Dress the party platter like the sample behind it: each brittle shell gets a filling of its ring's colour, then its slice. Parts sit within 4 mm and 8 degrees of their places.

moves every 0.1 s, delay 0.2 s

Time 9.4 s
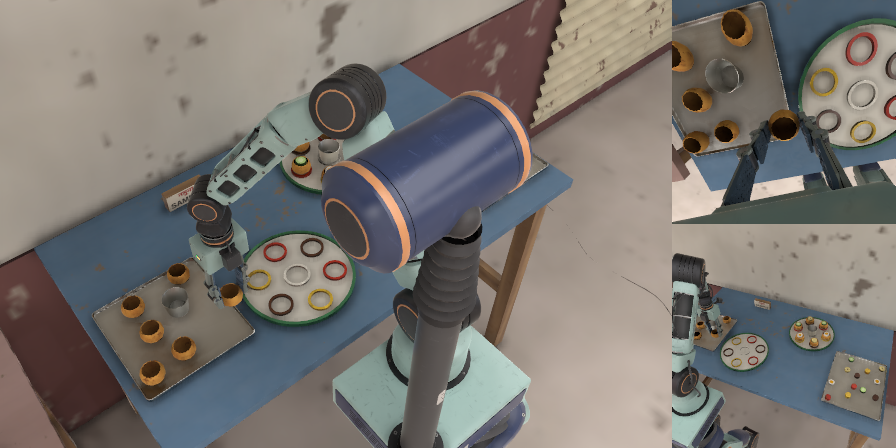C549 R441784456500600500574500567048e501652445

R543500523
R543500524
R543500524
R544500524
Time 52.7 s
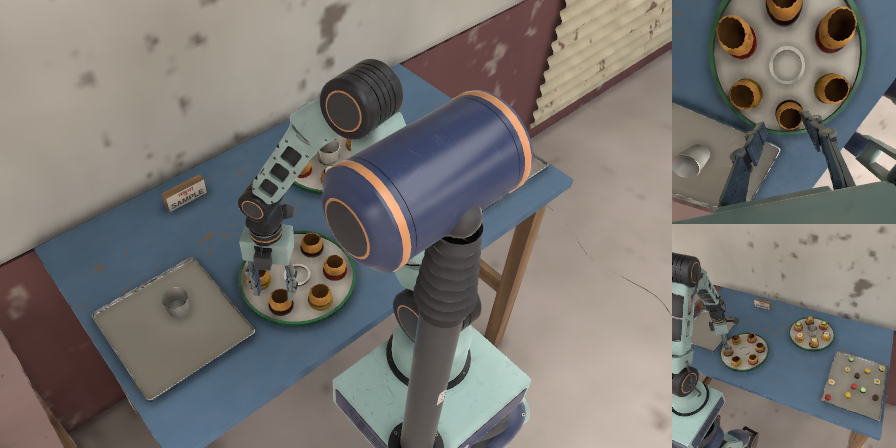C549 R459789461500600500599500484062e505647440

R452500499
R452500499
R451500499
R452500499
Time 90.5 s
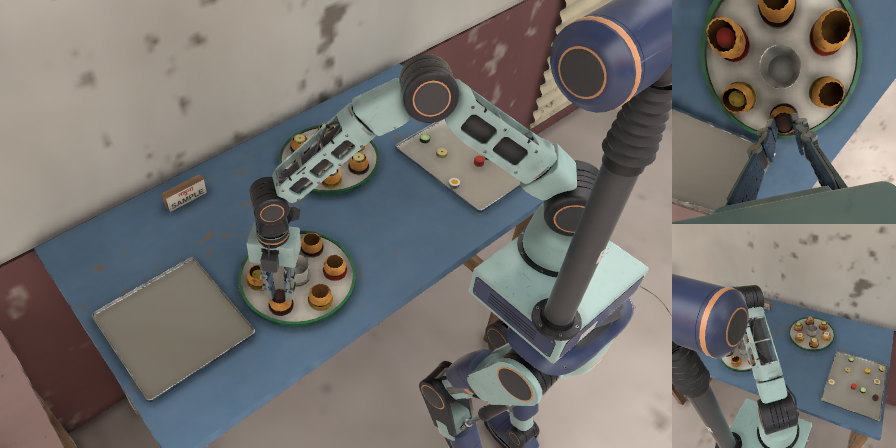C549 R464792461499600500599501485029e534670477

R504486503
R514485513
R525489523500500500511
R533493531
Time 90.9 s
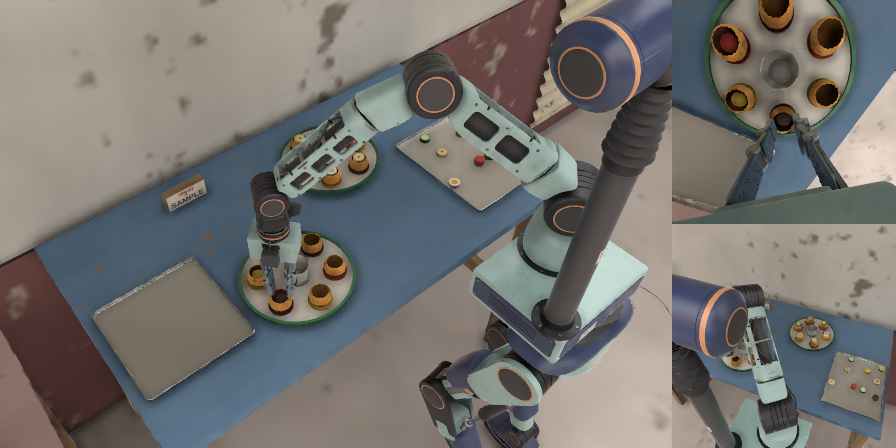C549 R466788462500600500599500485029e536669477

R538497535
R540499536e525482519
R539500535
R539500536
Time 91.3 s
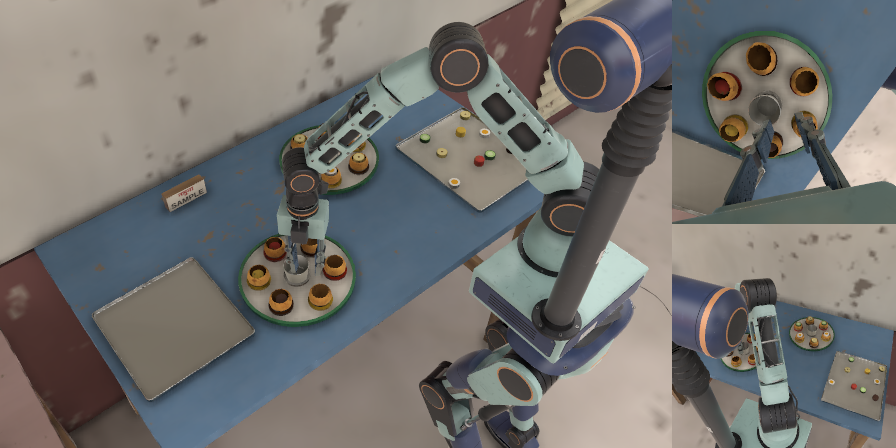C549 R481786476499600500599501485040e546659483

R538500535
R539500535
R539500535
R539500535
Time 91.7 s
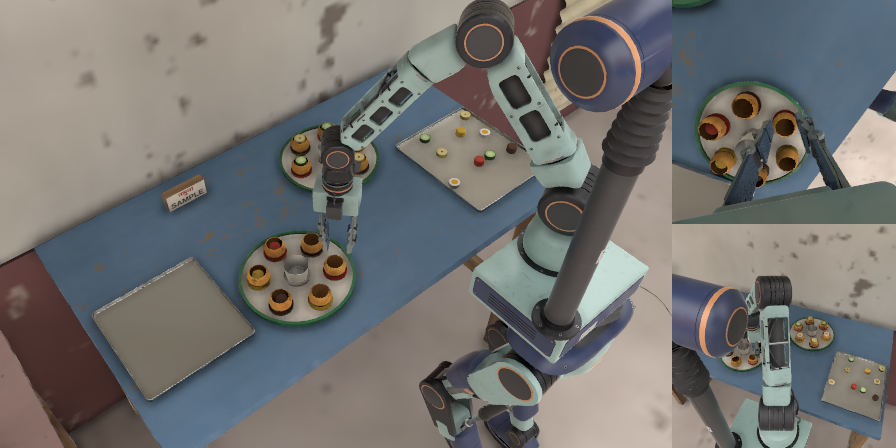C549 R497786492499600500599501485040e557652490

R539500536
R539500536
R539500535e524495513
R539500535
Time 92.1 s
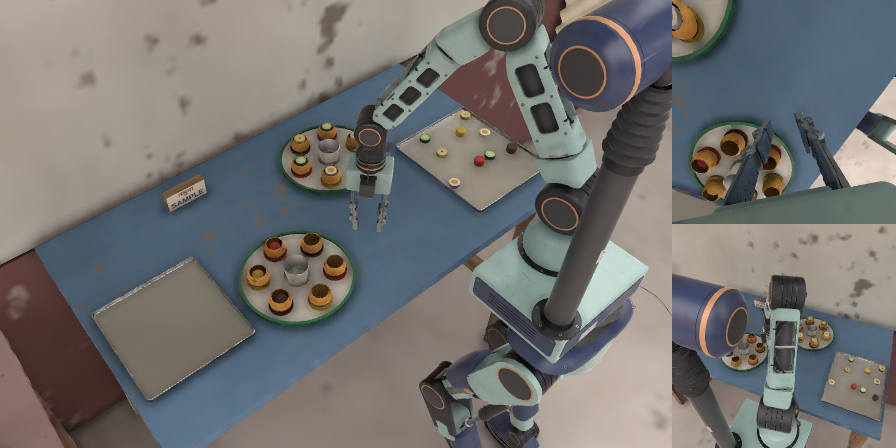C549 R515786508499600499599501485040e568648494

R539500536
R538500535
R540500536
R539500536
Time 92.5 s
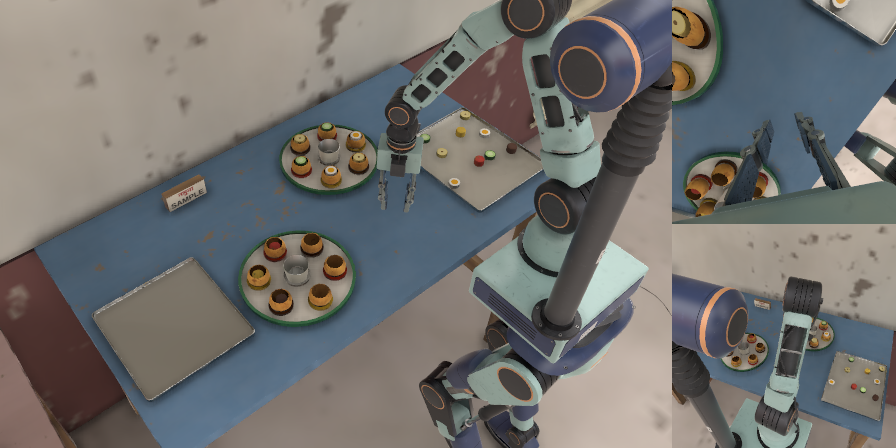C549 R532786524499600499599501485040e578646500

R539500536
R539500535
R539500535
R539500536
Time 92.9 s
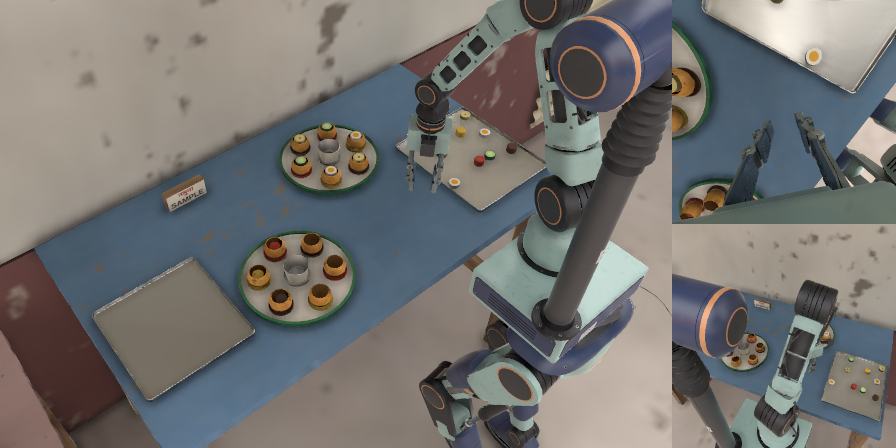C549 R549786539499600499599501485040e587645504

R539500535e520505514
R539500535e521506514
R538500535e519507514
R538501535
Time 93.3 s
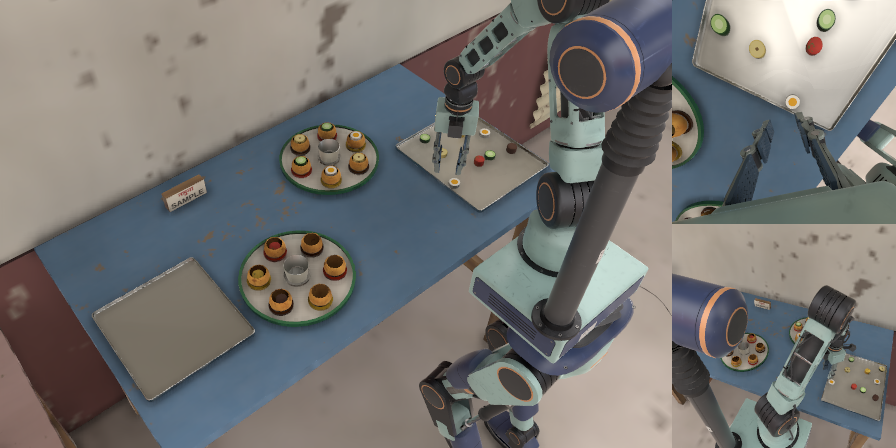C549 R566786555499600499599501485040e596647510

R538503534
R534508531
R528513526
R517515515
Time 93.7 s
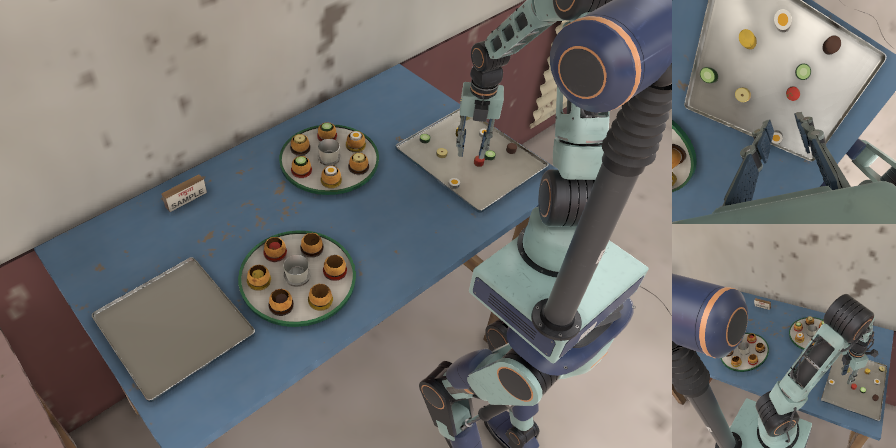C549 R582787571499600499599501485040e605650516

R507514506
R501509502
hold
hold
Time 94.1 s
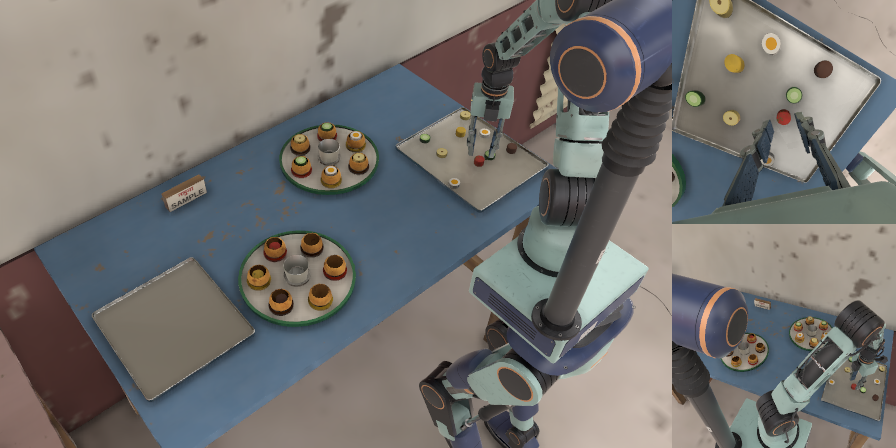C549 R589793576499600499599500485040e608655523

R500499499
R500501499
R500506500
R500511500
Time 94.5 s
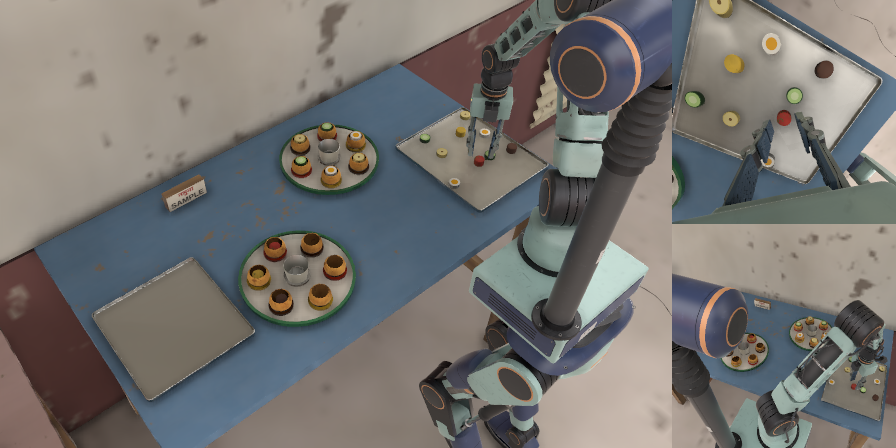C549 R589793576500600500599500485040e608656523

R500511500
R500509500
R500506500
R501504500
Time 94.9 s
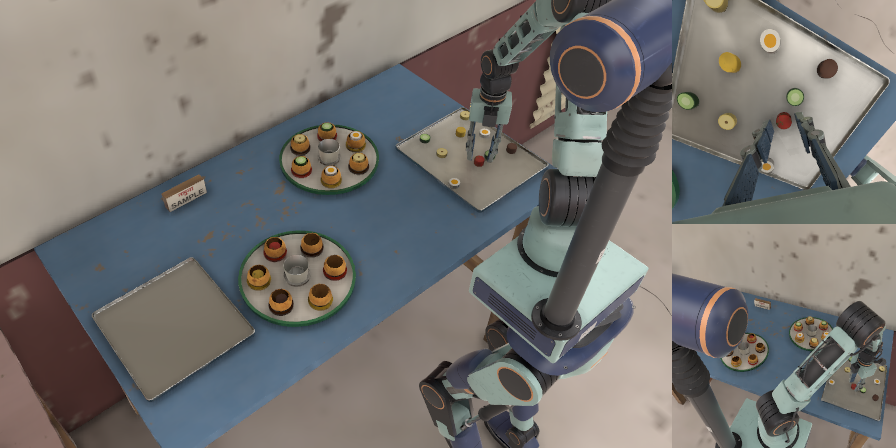C549 R589797576500600500599500485040e607657526

hold
hold
R500500500500500500486
hold
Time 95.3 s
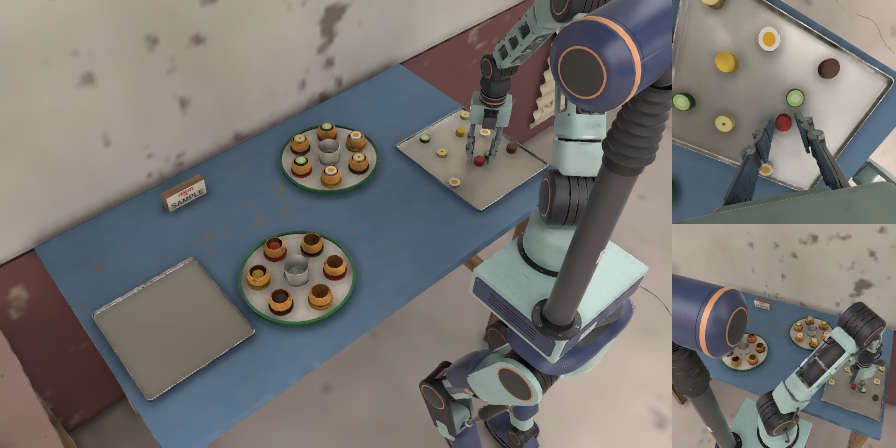C549 R589799576500600500599500485040e607659527

hold
hold
R500498500
R500492500
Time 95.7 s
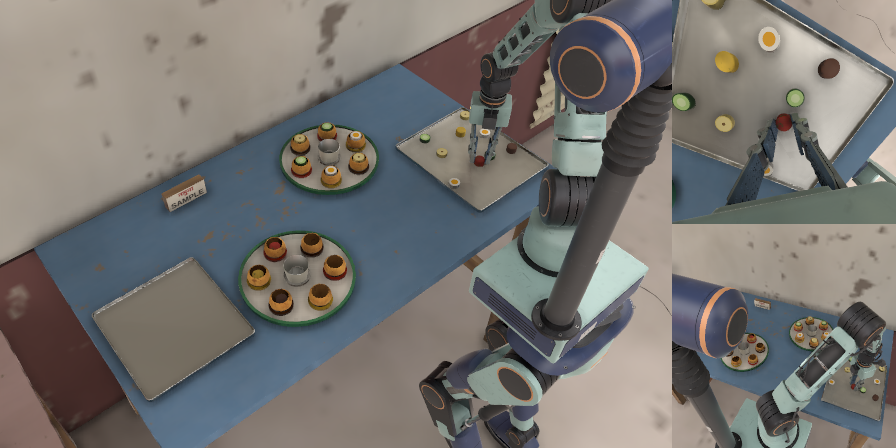C549 R589799576500600500599500485027e607659527

R498483499
R493474493
R486468486
R475473477e492481474
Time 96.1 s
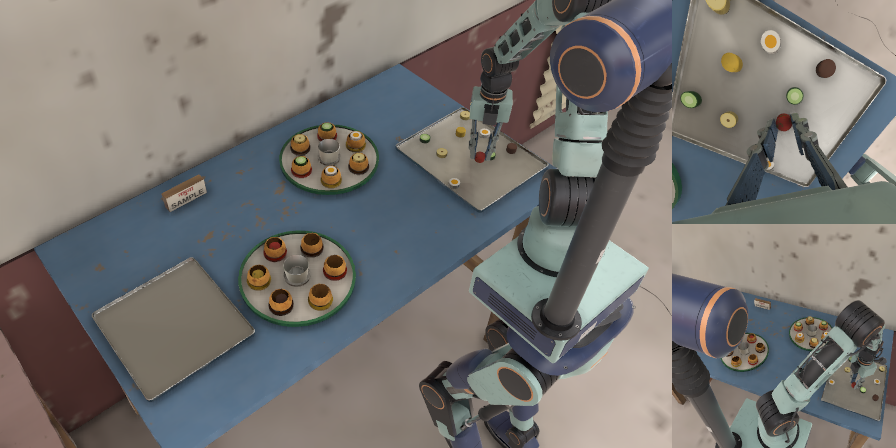C549 R588794576500600500599500485026e607656524

R467482470e488484476
R463491465e484488480
R462497463e483491484
R462500464e483494486
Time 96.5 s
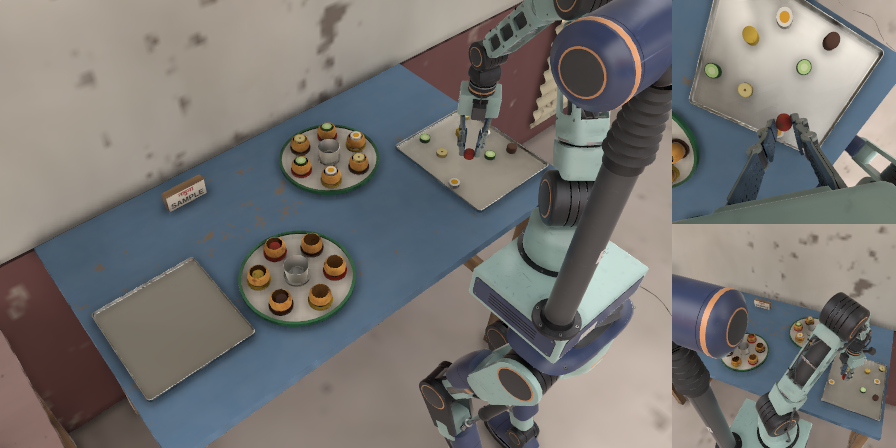C549 R577783565500600500599500485026e604648513

R461500464e482495487
R461500463e483496488
R461500463
R462501464
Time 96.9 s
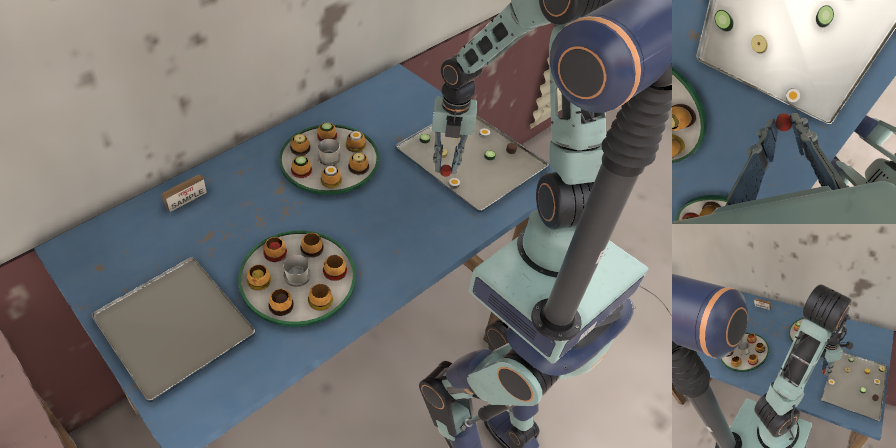C549 R560783548500600500599500485026e596645506

R461500464
R461500463
R462500464
R462500464
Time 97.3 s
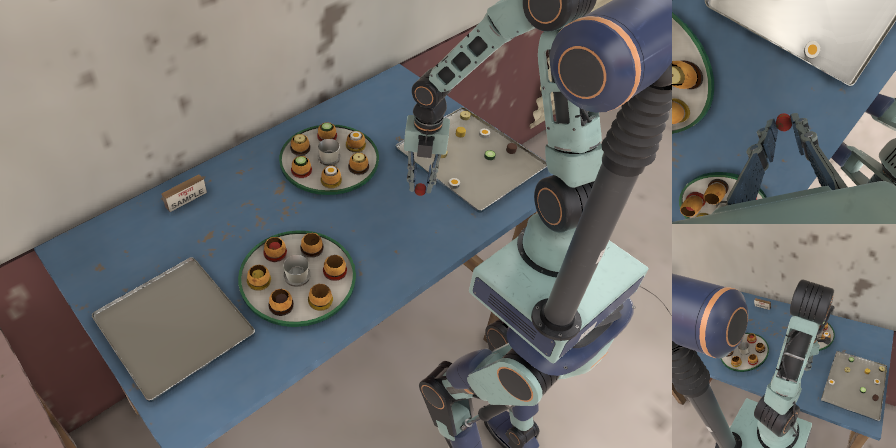C549 R543783532500600500599500485026e588644501

R462500464
R461500463
R461500463e479505494
R461500463e479507495
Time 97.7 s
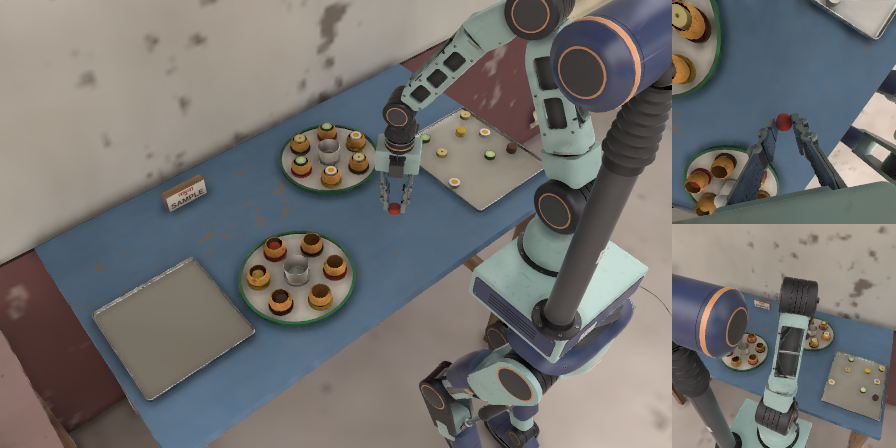C549 R527783516500600500599500485026e579644496

R462500465
R461500464
R462500464
R465502467
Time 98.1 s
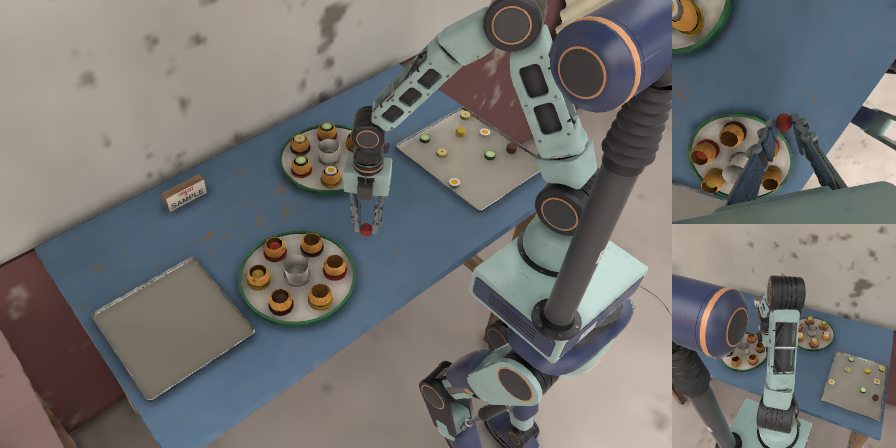C549 R510783500500600500599500485026e569647493

R471504472
R481507482
R490510491
R496507497
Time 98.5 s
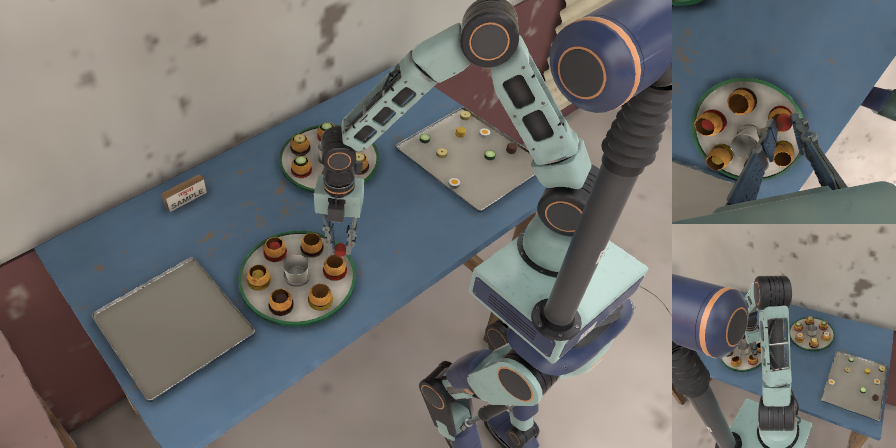C549 R496784486500600500599500485026e558651488

hold
R501499500500500500500
hold
hold
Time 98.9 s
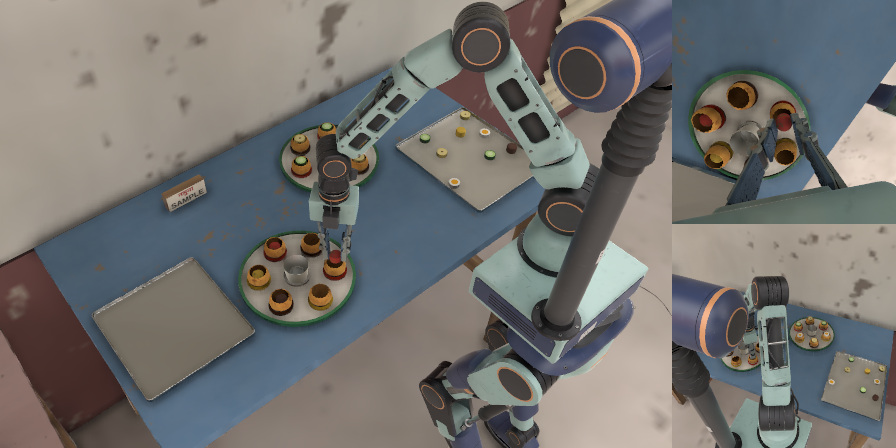C549 R494787485500600500599500485026e555653488

R499506500
R499512500
R498513500
R499510500
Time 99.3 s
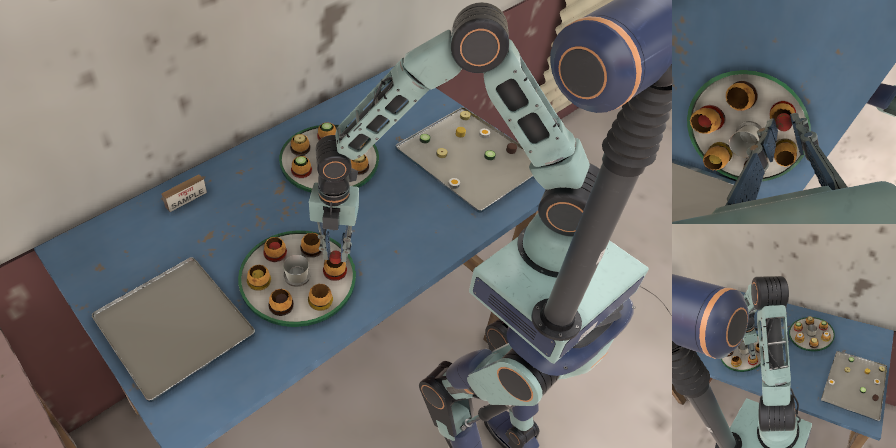C549 R494788485500600500599500485026e555654488

R499506501
R500503501
R500501500
R500501500500500500503
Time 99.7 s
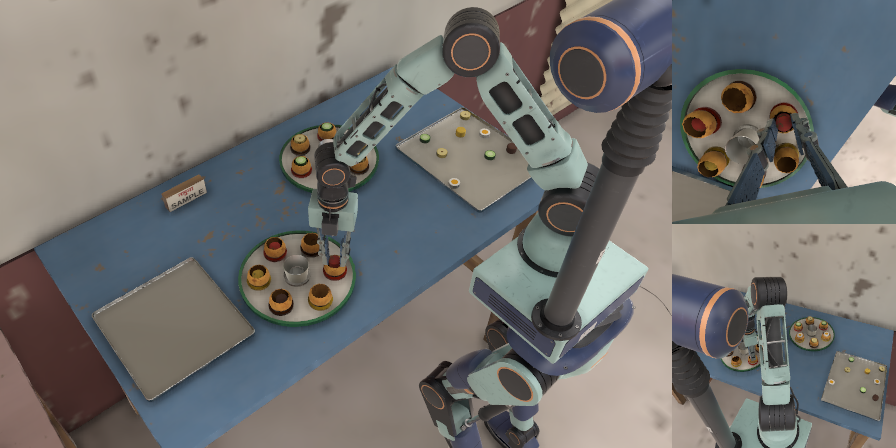C549 R494792485500600500599500485026e552656489

hold
R500500500
R501493501
R503486504e511493504
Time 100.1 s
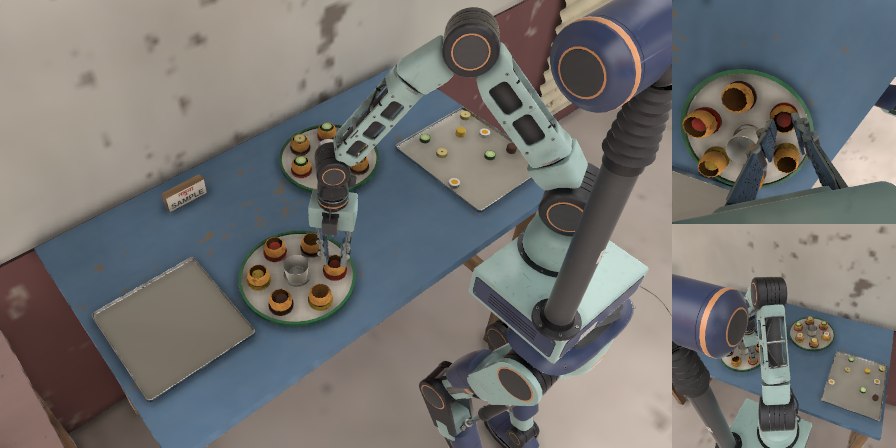C549 R494792485500600500599500485029e552656489

R511485515
R521489528500500500511
R527494537
R531497542
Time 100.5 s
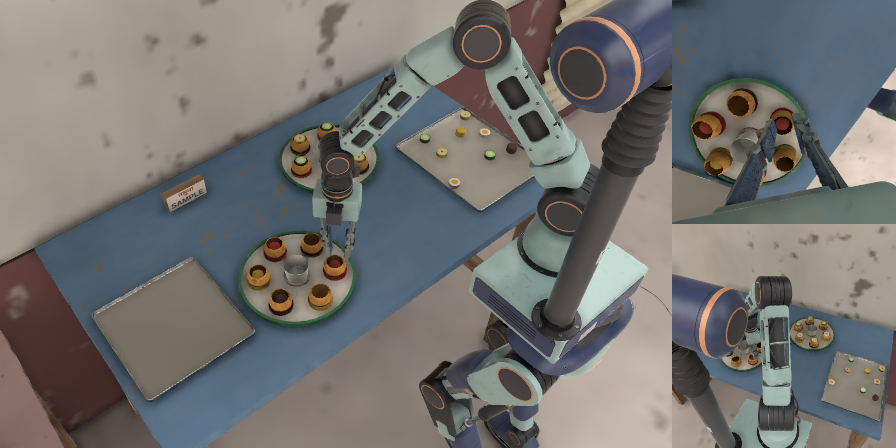C549 R497787489500600500599500485029e556653490

R532500544
R532500544
R531500543
R532500544
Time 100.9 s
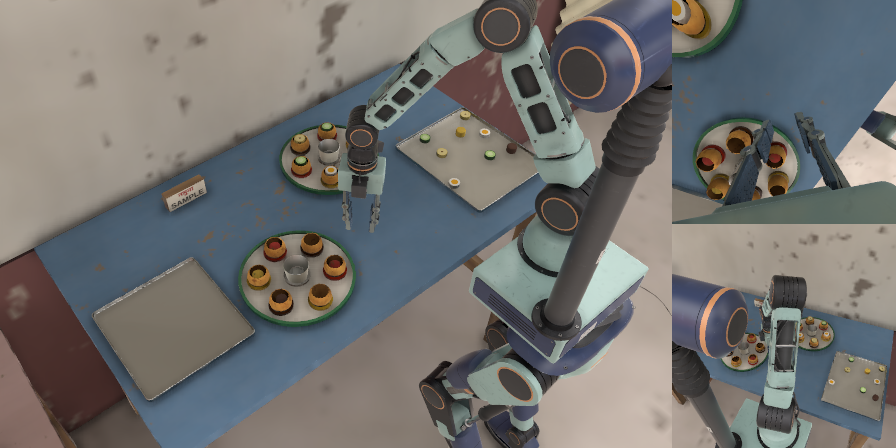C549 R510786508500600500599500485040e566650496

R532500543e520500518
R532500543
R532500544
R531500544
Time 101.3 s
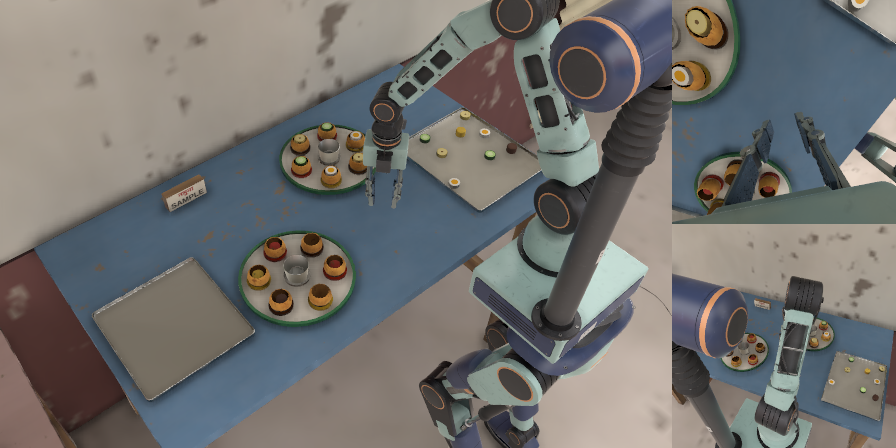C549 R524786527500600500599500485040e575649503

R532500544
R532500543
R532500543
R531500543
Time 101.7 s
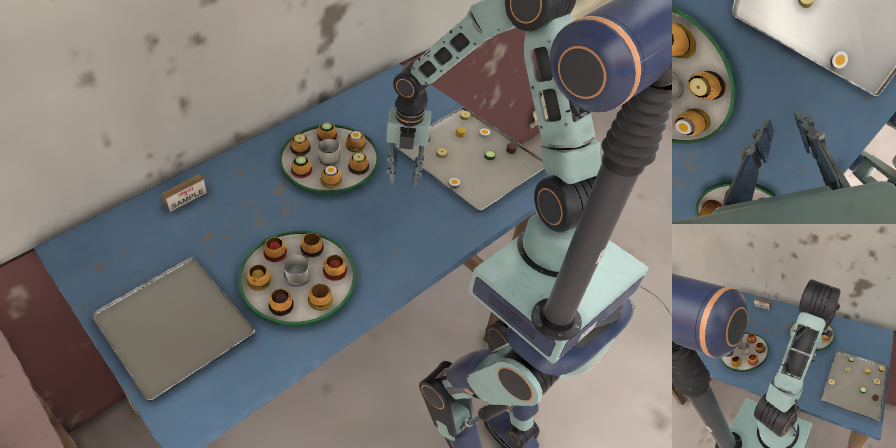C549 R538786546500600499599500485040e583650510

R531500543e518509518
R531500543e519510518
R532500543
R531500543
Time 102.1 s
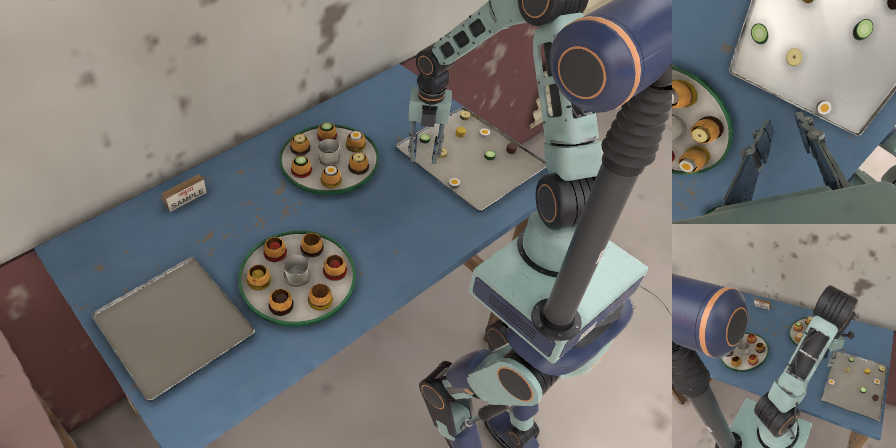C549 R551786566500600499599500485040e591653518

R531500543
R532501544
R532501543
R531502542
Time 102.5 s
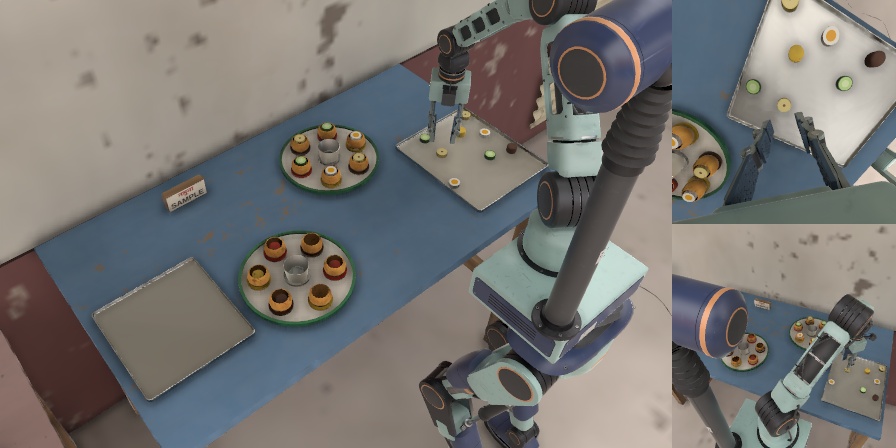C549 R565786585500600499599500485040e598658526

R527508537e514521520
R523513531
R514516520
R505514508
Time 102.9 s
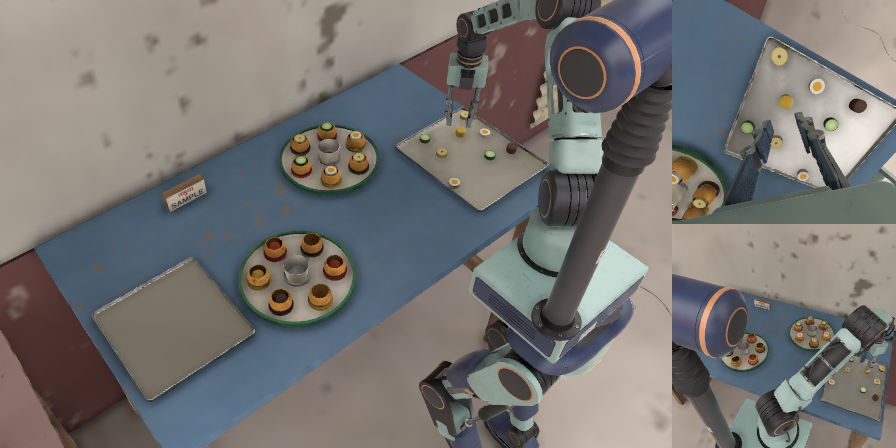C549 R577788602500600499599500485040e604667535

R500509502
hold
hold
hold
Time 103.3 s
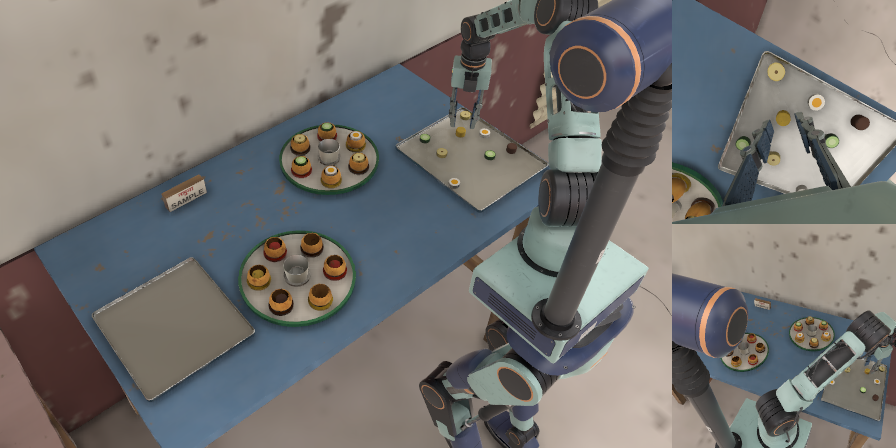C549 R580793606500600500599500485040e606672539

R500506500
R500512500
R500512500
R500509500
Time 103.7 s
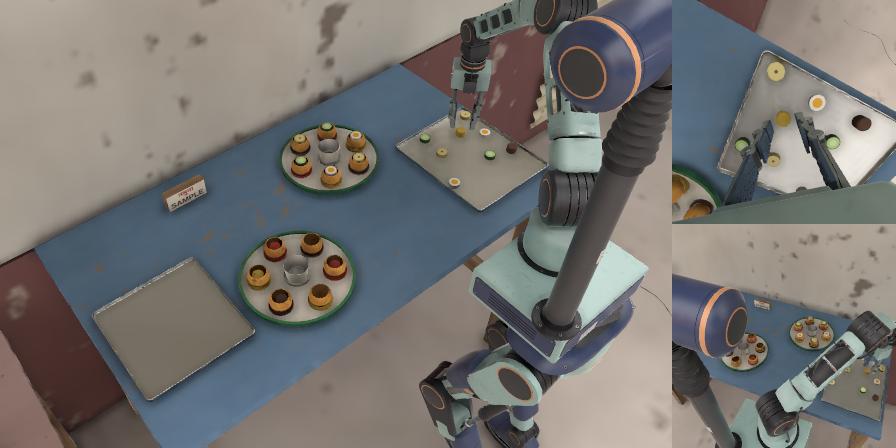C549 R580795606500600500599500485040e605673539

R500506500
R500504501
hold
R500500500
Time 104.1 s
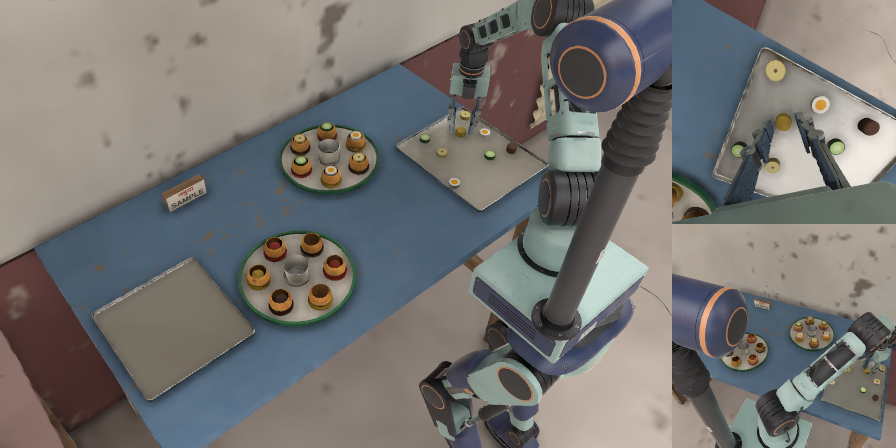C549 R580799606500600500599500485040e605675541

R500500500500500500486
hold
R500500500
hold
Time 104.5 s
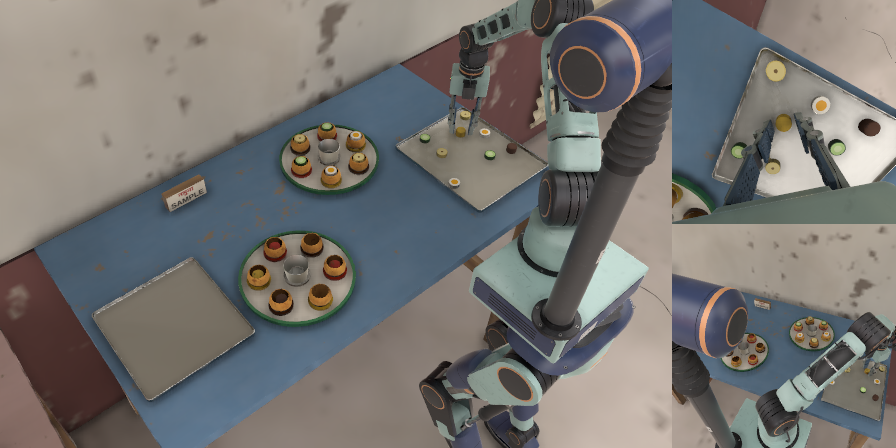C549 R580799606500600500599500485034e605675541

R500499500
R500494500
R500488500
R500484499
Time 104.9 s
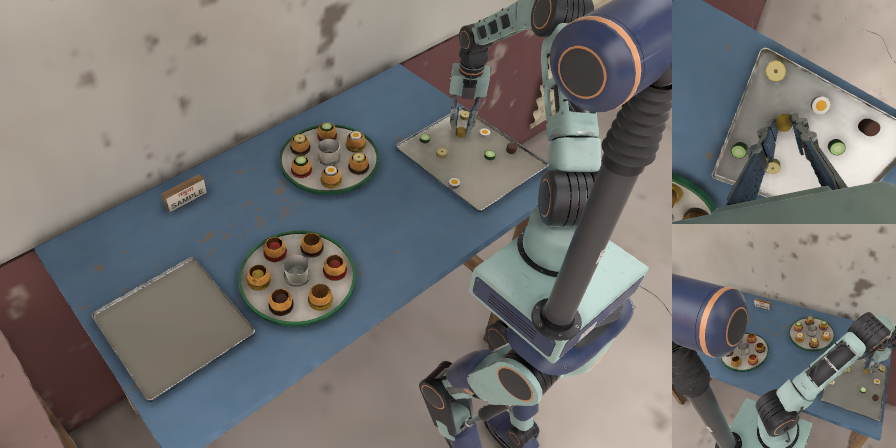C549 R580799606500600500599500485026e605675541

R500484499
R500490500
R500497500
hold
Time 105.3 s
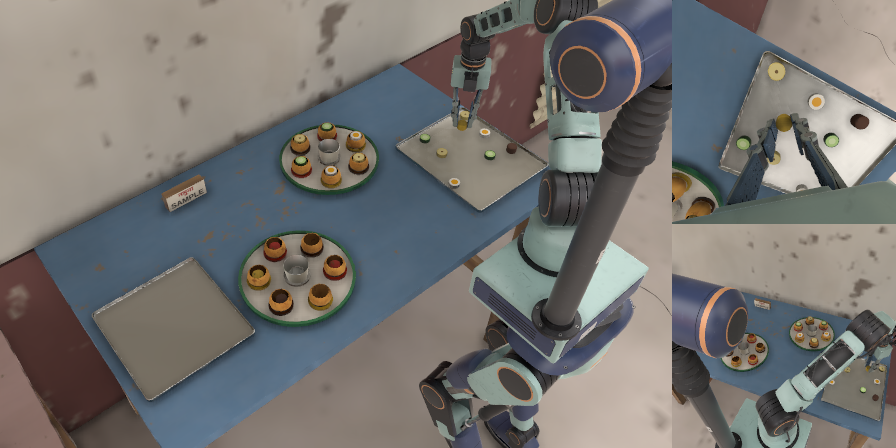C549 R580792606500600500599500485026e605672539

hold
hold
R498493498
R496485494
R489480484
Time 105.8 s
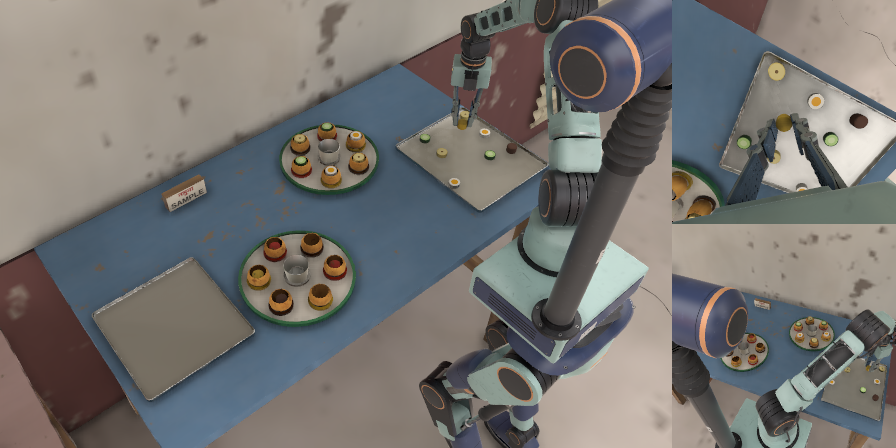C549 R580792606500600500599500485026e605672538

R482482473
R475487464e492478480
R472494459
R471499457
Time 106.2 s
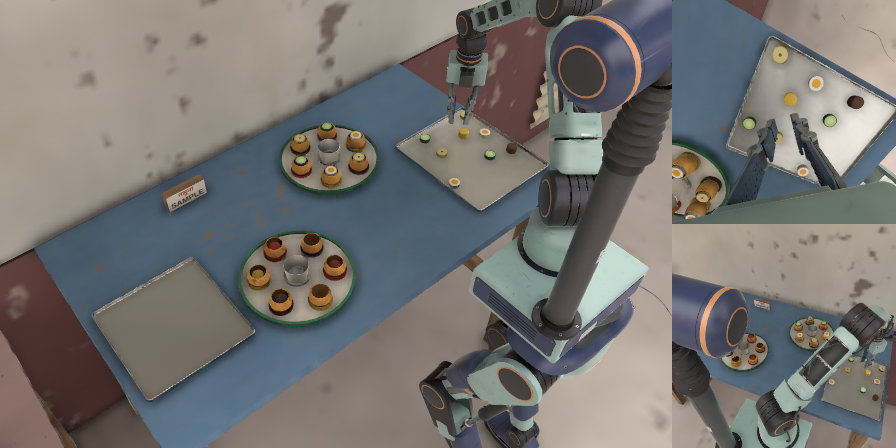C549 R574784597500600500599500485026e603664532

R470500456
R470500456
R471500458
R471500458
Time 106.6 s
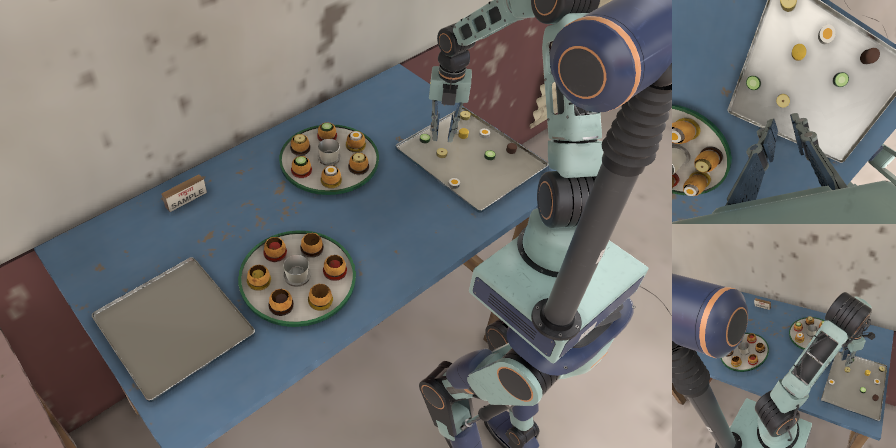C549 R561783578500600501599500485026e598656523

R470500457
R470500457e488492484
R471500457e489493485
R471500456
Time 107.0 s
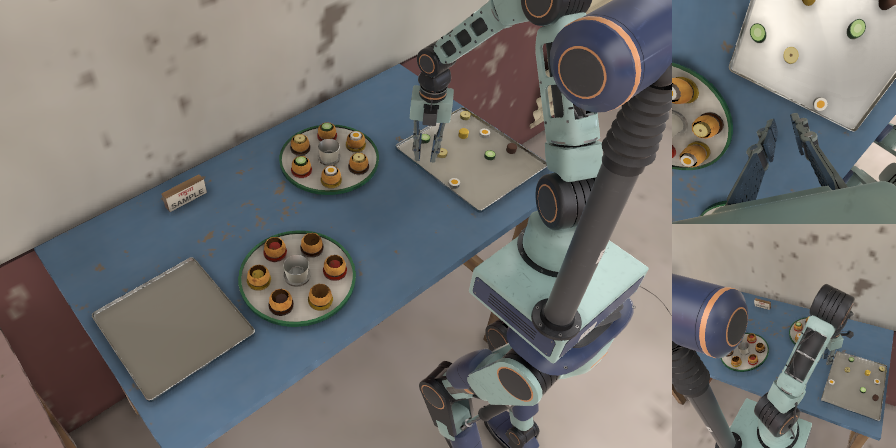C549 R548783559500600501599500485026e591650515

R471500457
R470500457
R470500457
R470500456
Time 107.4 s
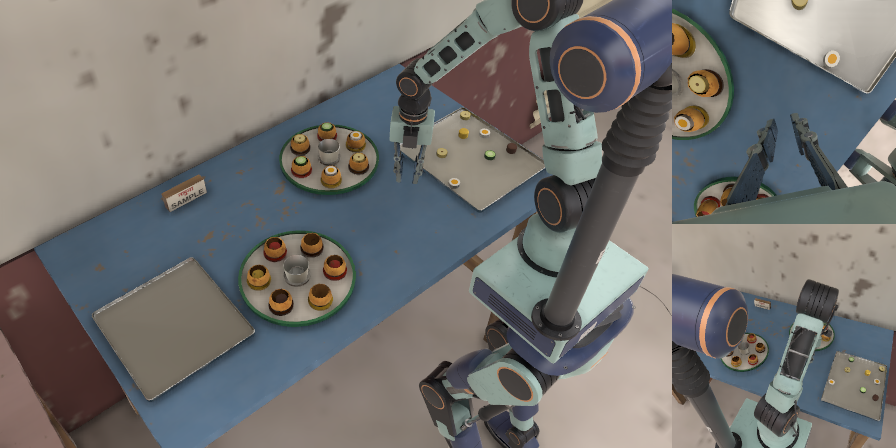C549 R536783540500600500599500485026e585647507

R471500457
R470500456
R470500457e484502490
R470500456
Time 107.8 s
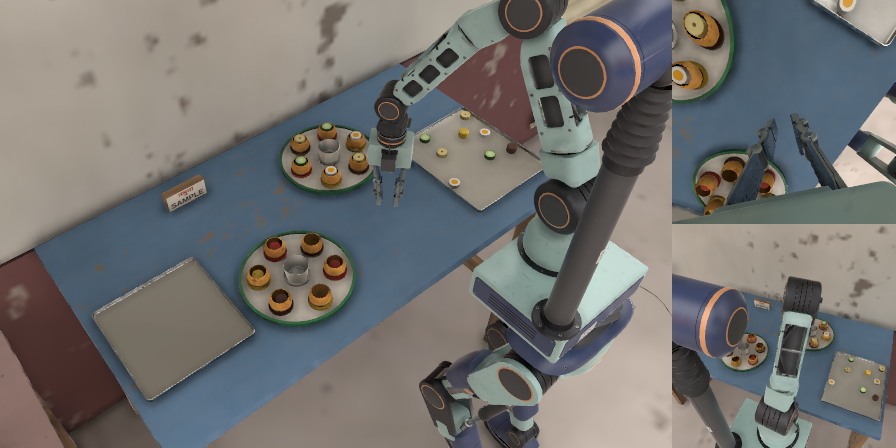C549 R523783520500600500599500485026e577646500

R471500457
R470500457
R471500457
R471500457
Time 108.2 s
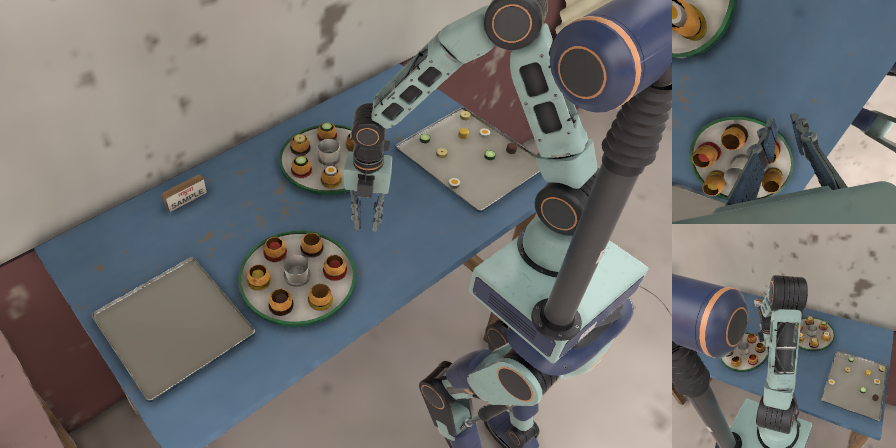C549 R510783501501600500599499485027e569647494

R471500457
R470501457
R471501457e479511488
R474502461
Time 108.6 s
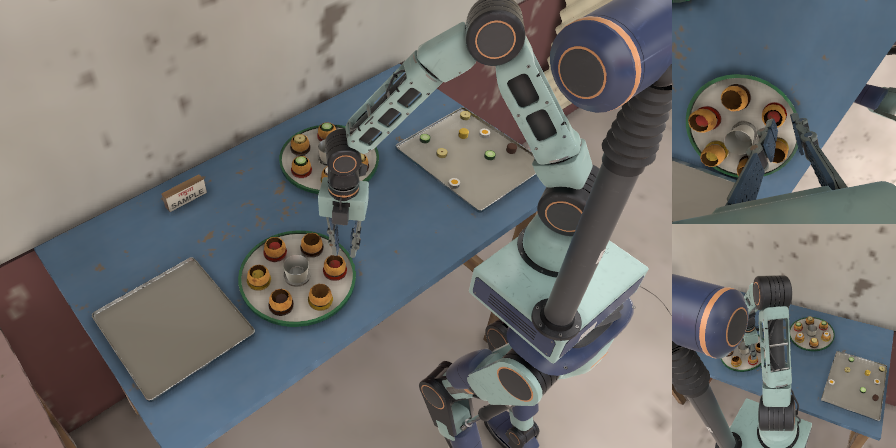C549 R497783482501600500599499485026e560650487

R478504467
R485507479
R492509489
R497506497
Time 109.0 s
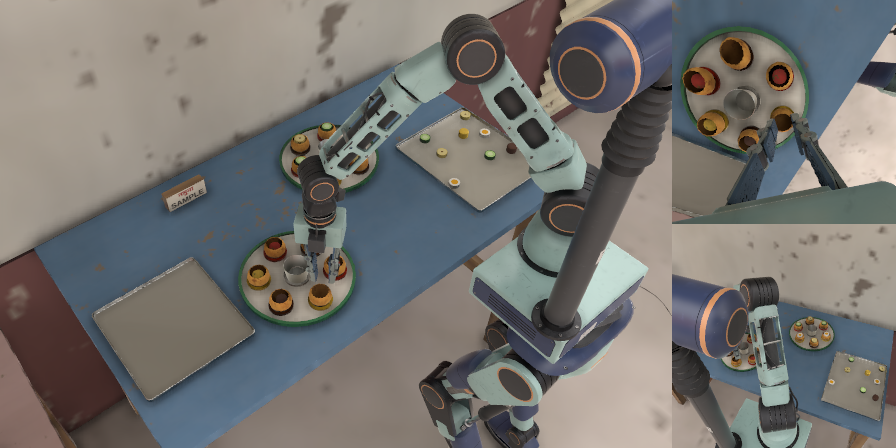C549 R487785466501600500599499485026e551655482

R500502499
hold
hold
R504499507500500500514
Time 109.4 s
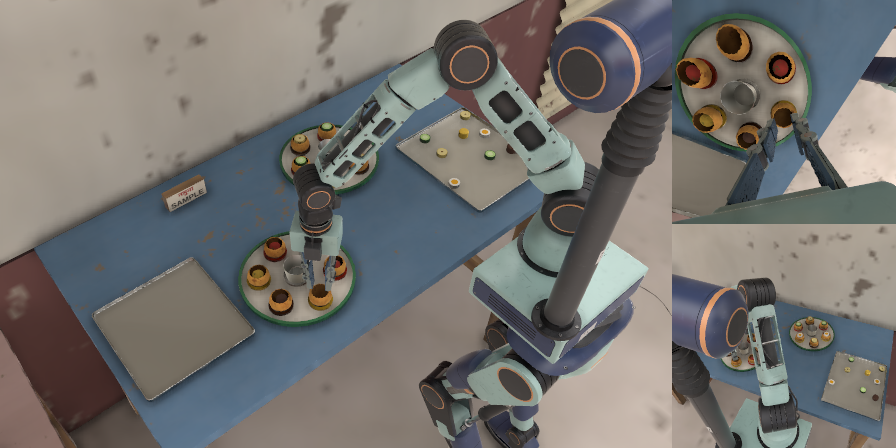C549 R486787464501600500599499485026e548657481

R509498514
R517499525
R523500534
R528500540
